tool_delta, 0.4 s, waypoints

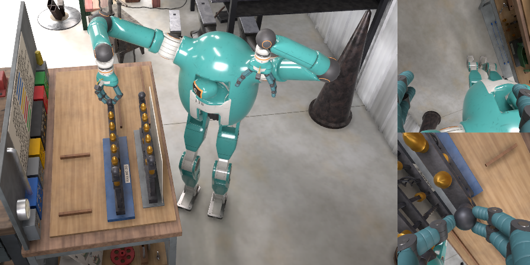R -294 1291 1355, 2 100 -5, -94 4 34, 18, tips 0 -17 143, 12 19 145, -12 17 145. L 294 1170 1332, 0 100 0, -96 0 28, 126, tips 0 75 145, 12 -74 147, -12 -74 147. Base. Camera 2446, 4 73 68, 100 -6 0

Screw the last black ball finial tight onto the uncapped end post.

R499500506500498475483t500537477i500465481m500469483 L501500501 B500500500
